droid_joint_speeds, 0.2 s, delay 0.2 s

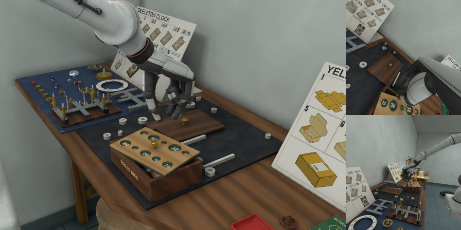R joints 6 -3 124 10 27 -34, 584 -6 131, 1 -2 -100, 99 13 1, 22, tips 21 45 177, 34 88 178, 9 88 178, -14 57 94, -30 56 84. Torso joints 469. Base. Camera 178 -754 555, 44 78 -45, 87 -49 1

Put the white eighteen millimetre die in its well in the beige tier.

[-0.36, 0.52, -0.51, -0.76, -0.04, 1.09, 0.84, 0.000, 0.000, 0.000, 0.000, 0.000, 0.000, 0.000, 0.000, 0.000, 0.000, 0.000, 0.000, 0.000, 0.000, 0.000, 0.000, 0.000, 0.000, 0.00]
